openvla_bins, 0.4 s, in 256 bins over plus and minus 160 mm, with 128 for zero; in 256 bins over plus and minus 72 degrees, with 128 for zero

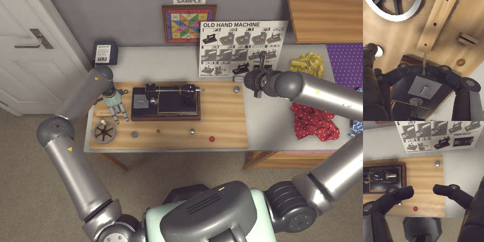R 251 -165 932, -9 -24 97, 100 -1 9, 28, tips 0 -24 129, 23 99 133, 0 22 131, -23 101 131. L -308 -73 1180, 0 35 94, -33 -88 33, 0, tips 0 10 128, 23 -79 145, 0 -7 130, -23 -81 144. Base. Camera 1199, -1 -34 -94

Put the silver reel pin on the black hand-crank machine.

128 128 128 128 128 128 57 128 128 128 128 128 128 128 128 128 128 128 128 189 111 76 125 130 134 0 128 128 128 128 129 128 128 128 128 128 128 128 128 128 128
